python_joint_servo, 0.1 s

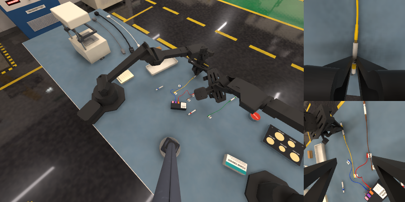R joints 64 18 88 -23 44 -69, 351 -6 146, 47 34 -81, -42 -72 -55, 56. L joints 39 57 39 5 76 21, 528 72 14, 7 -16 -98, 30 94 -14, 5. Camera -106 35 649, 40 26 -88, 54 -84 0
right.servo_j([1.111, 0.319, 1.533, -0.407, 0.762, -1.209])
right.gripper.move(0.056)
left.servo_j([0.676, 0.991, 0.675, 0.089, 1.320, 0.362])
left.gripper.move(0.005)

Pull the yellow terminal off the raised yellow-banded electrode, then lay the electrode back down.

right.servo_j([1.112, 0.335, 1.548, -0.452, 0.708, -1.187])
left.servo_j([0.674, 0.951, 0.705, 0.122, 1.327, 0.351])
left.gripper.move(0.001)
